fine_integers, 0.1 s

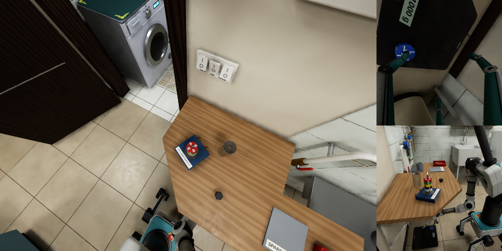R 642 -261 117, 66 -5 -75, 75 -6 66, 175, tips 0 -95 199, 81 46 199, -82 47 200. Base. Camera 482 23 1459, 31 18 -93, 48 -88 0
64225,-26084,11690,18556,17231,6583,17490,0,-9458,19917,8101,4649,19946,-8169,4704,19984,0,0,0

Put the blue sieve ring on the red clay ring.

63196,-25928,12315,19234,17861,5803,15329,0,-8172,19927,7029,4040,19944,-7184,4134,19985,8,-2,0
